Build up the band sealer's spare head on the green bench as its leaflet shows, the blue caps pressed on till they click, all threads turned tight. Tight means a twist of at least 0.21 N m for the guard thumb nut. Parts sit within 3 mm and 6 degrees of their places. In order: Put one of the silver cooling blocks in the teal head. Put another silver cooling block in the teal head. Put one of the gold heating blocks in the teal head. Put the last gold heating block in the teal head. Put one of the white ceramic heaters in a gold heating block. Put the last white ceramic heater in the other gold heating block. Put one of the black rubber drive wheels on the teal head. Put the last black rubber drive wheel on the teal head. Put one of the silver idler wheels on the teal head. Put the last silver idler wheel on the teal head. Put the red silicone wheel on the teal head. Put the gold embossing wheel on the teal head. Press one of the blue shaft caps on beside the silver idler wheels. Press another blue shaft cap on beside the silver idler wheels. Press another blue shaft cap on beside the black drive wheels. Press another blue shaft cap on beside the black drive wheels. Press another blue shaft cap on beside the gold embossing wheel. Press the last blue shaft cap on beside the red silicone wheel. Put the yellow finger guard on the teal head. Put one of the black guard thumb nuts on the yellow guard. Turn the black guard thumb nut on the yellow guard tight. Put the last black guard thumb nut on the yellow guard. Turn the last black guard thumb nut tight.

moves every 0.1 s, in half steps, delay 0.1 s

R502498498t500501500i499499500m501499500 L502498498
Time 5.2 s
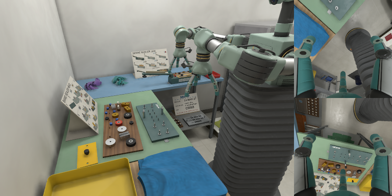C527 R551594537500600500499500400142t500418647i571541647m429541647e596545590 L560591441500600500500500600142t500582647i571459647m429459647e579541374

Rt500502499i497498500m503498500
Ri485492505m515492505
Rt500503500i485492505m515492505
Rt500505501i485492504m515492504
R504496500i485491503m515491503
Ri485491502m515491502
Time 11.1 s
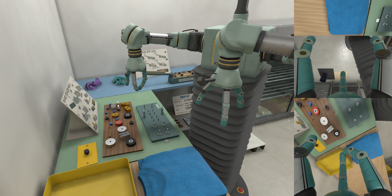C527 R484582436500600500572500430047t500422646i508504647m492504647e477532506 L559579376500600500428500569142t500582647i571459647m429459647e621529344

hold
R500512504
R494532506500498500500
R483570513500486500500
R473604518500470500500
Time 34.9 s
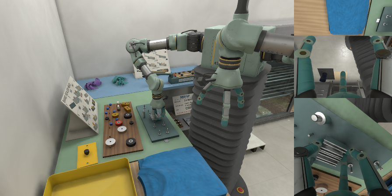C527 R511658483505600500527499404038t500440646i507508648m493508647e478552525 L560579376500600500428500569142t500582647i571459647m429459647e621529343

hold
Rt500495500i506504500m495503500
Rt500491500m494503500
Rt500489499i506503500m494503500
Rt500489498i507502499m493502499
R502498500t500493499i507503500m493503499
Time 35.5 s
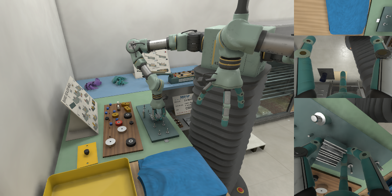C527 R511659483505600500527499404050t500433646i511511648m488511647e478552525 L560579376500600500428500569142t500582647i571459647m429459647e621529344

Ri505503501m495503501
Rt500498501i503501501m497501501
Rt500499501i502499500m498500501
Rt500498501i502498499m499498500
Rt500497501
Rt500497500i501499499m499499500
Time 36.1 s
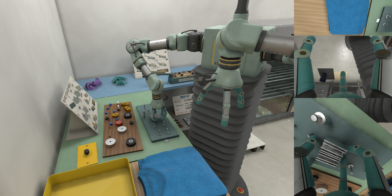C527 R511659483505600500527499404065t500423646i519512648m481512647e478552525 L560579376500600500428500569142t500582647i571459647m429459647e621529343

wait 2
R502484500
R502468502
R500442504500504500500i501500500e501458518
R496426506500510502500e504448528
R485422515500526502500
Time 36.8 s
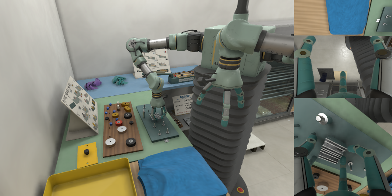C527 R511655483505600500527499404066t500422646i519511647m481512647e478550527 L560579376500600500428500569142t500582647i571459647m429459647e621529343

R466430528500544502500
R441442549500570500500
R421456563500592500500e569508650 Le498502500
R408468575500610500500e582526648
R400478582500620502500e579530624
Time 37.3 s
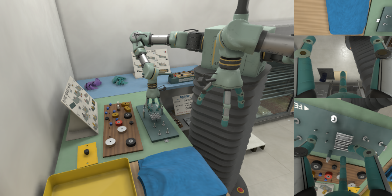C527 R504643488504600499500499400066t500422646i520511647m481512647e485543546 L560579376500600500428500569142t500582647i571459647m429459647e621529344

R397484584502624502500
R394490582502626502500
R394494582502626502500
R394498582502628502500e528502532
R395500584504626502500e515498519
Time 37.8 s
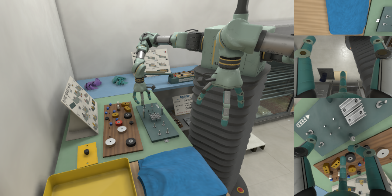C527 R483639504502600497427499432066t500422646i520511647m481512647e499548567 L560578376500600500428500569142t500582647i571459647m429459647e621529343

R394504582504626500500e502494504
R398510580502626500500
R404518576502626500500
R417528563502626502500
R435538550504622500500
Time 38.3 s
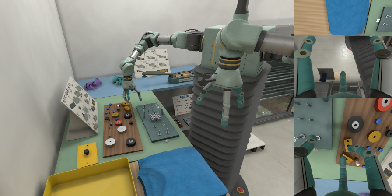C527 R460641521500600498402501522066t500422646i520511647m481512647e501547569 L560579376500600500428500569142t500582647i571459647m429459647e621529343

R458546534502608500500
R475550521502590500500
R491544511502564502500e476510467
R498534504502540502500e483510475
R502522500500520502500e491512482
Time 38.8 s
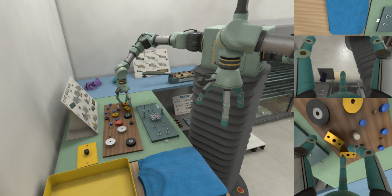C527 R451651528500600500440501580066t500422646i520511647m481512647e495548562 L559579376500600500428500569142t500582647i571459647m429459647e622529343

R504514502
R504508500
R504506500
hold
hold
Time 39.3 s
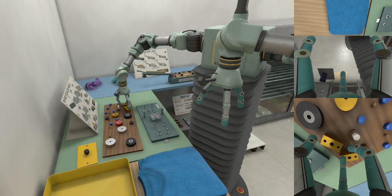C527 R450654528500600500447500585066t500422646i520511647m481512647e494549560 L560578376500600500428500569142t500582647i571459647m429459647e622529343

hold
hold
Ri494497501m506496501
hold
Ri494497501
R502496500i493496499m507496499
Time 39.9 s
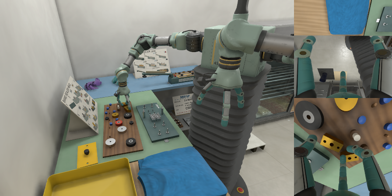C527 R450655528500600500447500585060t500422646i516509648m485509648e494549560 L560579376500600500428500569142t500582647i571459647m429459647e622529343

Ri492495498m508496498
hold
hold
Ri498499500
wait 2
R504508500500498500500
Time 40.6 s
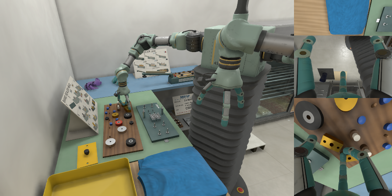C527 R450655528500600500447500585048t500422646i508504647m493505646e494549560 L560579376500600500428500569142t500582647i571459647m429459647e622529343

R504518502500496500500
R504522502
R504520502
R504512500500498500500
hold
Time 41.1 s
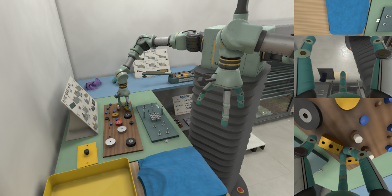C527 R450658528500600500446500584048t500422646i508504647m493505646e492550558 L560579376500600500428500569142t500582647i571459647m429459647e622529343

Rm500500501
hold
Rm498500502
Rm497501502
Rt500510501m496502503
Rt500513502m496503502
Rt500513502m495504502
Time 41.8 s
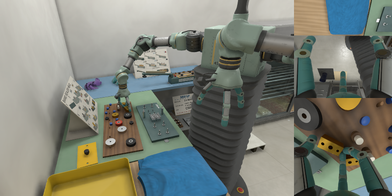C527 R450659528500600500445500584047t500422646i508504647m494503647e492551558 L560579376500600500428500569142t500582647i571459647m429459647e621529343

Rt500513501m495504501
Rt500514500m496504499
Rt500515500i499499499
Rt500517500i499496499m498501499
Rt500518499i500492498m500497499
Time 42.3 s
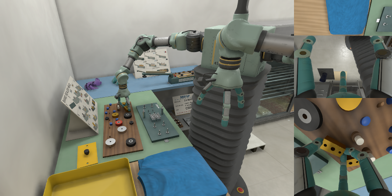C527 R451659528500600500445500584040t500437648i507507647m491507647e492551558 L560579376500600500428500569142t500582647i571459647m429459647e621529343

Rt500519499i500488497m502492500
Rt500521498i499487496m502489500
Rt500523498i497486495m501487499
hold
hold
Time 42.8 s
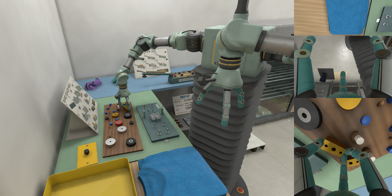C527 R451659528500600500445500584039t500440647i507508647m492508648e492551558 L560579376500600500428500569142t500582647i571459647m429459647e621529343

R506486500
R514472497
R541454488500504500500
R573442474500508500500
R612436462500516500500
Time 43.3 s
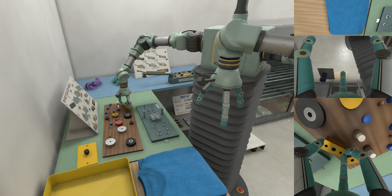C527 R454656528500600500446500584039t500440647i507508647m492508648e494549560 L559579376500600500428500569142t500582647i571459647m429459647e621529343

R640440452500522500500
R655450447498528500500
R657464445498530500500
R642484452498530500500
R618502459500530498500
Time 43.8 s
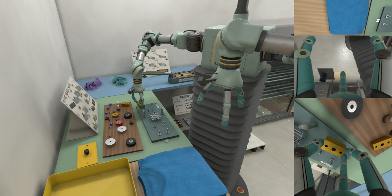C527 R478647519500600500458500591039t500440647i507508647m492508648e503546571 L560578376500600500428500569142t500582647i571459647m429459647e622529343

R583514473500524498500
R551520483500516498500
R526518493
R512514497498504500500
R506508500
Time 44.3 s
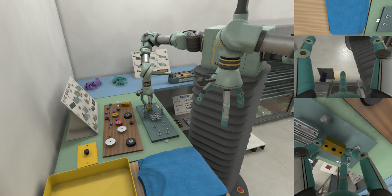C527 R494650514500600501472499596039t500440647i507508647m492508648e501547569 L559579376500600500428500569142t500582647i571459647m429459647e621529343

R504504500
hold
R502498500
hold
hold
hold
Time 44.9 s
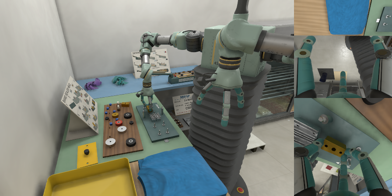C527 R494652514500600500473500596039t500440647i507508647m492508648e500548568 L559579376500600500428500569142t500582647i571459647m429459647e621529343

R502498500
R500500498500496500500
R500504498
R500506498
R502506500498498500500
R502506500
R504506500
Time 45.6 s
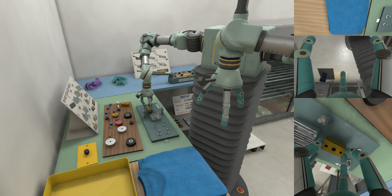C527 R493653514500600500471500596039t500440647i507508647m492508648e499548567 L559579376500600500428500569142t500582647i571459647m429459647e621529343

R502508500
R502510500
R502510500
R504510500
R504510500
